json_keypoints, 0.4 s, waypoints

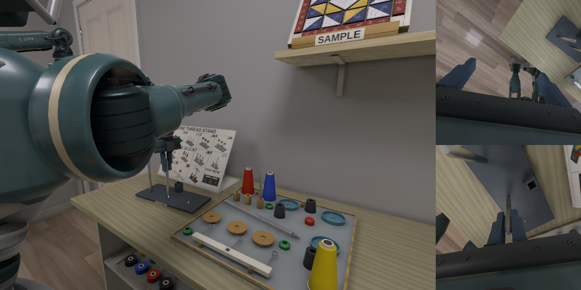R 525 -67 945, 1 1 -100, 78 -63 0, 12. L 494 308 1231, 0 0 -100, 0 -100 0, 110. Base. Camera -224 -430 1217, 96 20 -22, 20 -98 -1
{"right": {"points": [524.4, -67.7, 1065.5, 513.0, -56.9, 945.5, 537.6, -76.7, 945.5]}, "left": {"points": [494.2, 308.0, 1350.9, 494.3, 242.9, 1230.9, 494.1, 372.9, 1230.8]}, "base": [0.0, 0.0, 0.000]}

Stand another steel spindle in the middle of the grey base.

{"right": {"points": [524.1, -67.4, 1056.1, 517.1, -60.2, 936.1, 532.7, -72.8, 936.1]}, "left": {"points": [494.1, 307.8, 1350.9, 494.2, 242.8, 1231.0, 494.0, 372.8, 1230.9]}}
